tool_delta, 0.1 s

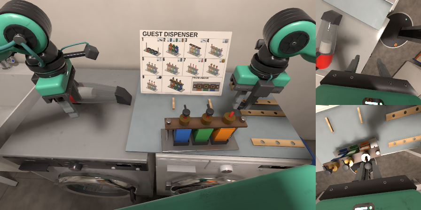R 249 334 288, 0 100 -1, 100 0 -10, 22. L -233 317 272, 0 100 0, 22 0 -97, 54. Base. Camera 569, 0 76 65, 100 0 0

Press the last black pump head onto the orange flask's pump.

R499489508500500487490 B500500500
